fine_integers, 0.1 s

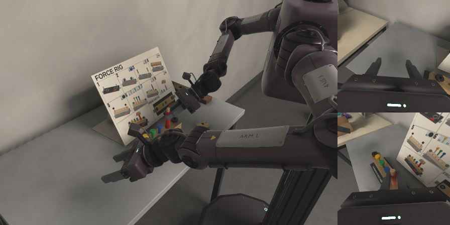R 441 98 130, 60 56 -57, 68 -73 0, 17. L 467 447 160, 80 14 -58, 17 -99 0, 70. Base. Camera 165 864 684, 28 -78 -55, -93 -37 5
44066,9761,12995,-23462,-9275,-12219,1745,46725,44710,15969,-27140,-2272,-14009,6969,0,0,0

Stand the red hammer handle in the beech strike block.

44121,9724,12827,-23477,-9276,-12204,3245,46734,44724,15955,-27142,-2272,-14006,6969,-23,-9,-1
